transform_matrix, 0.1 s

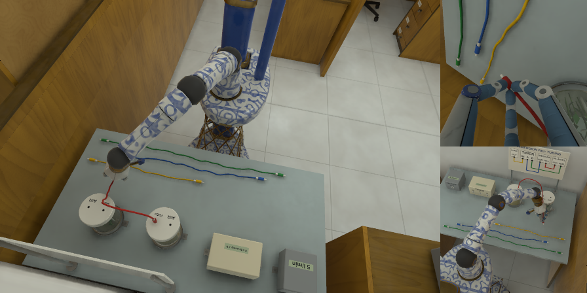R 569 -359 101, -13 -35 -93, 98 7 -17, 10, tips 0 -21 146, 9 -1 144, -9 -1 144. Base. Camera 951 82 1102, -52 -4 -85, -19 98 7
matrix: -0.128 0.983 -0.130 0.569 0.932 0.074 -0.354 -0.359 -0.338 -0.167 -0.926 0.101; gripper: 0.010; thumb: 0.000 -0.021 0.146; index: 0.009 -0.001 0.144; middle: -0.009 -0.001 0.144
base: 0.000 0.000 0.000

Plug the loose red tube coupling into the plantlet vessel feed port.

matrix: -0.026 1.000 -0.003 0.589 0.944 0.024 -0.330 -0.351 -0.329 -0.011 -0.944 0.128; gripper: 0.012; index: -0.010 -0.004 0.134; middle: 0.011 -0.003 0.134
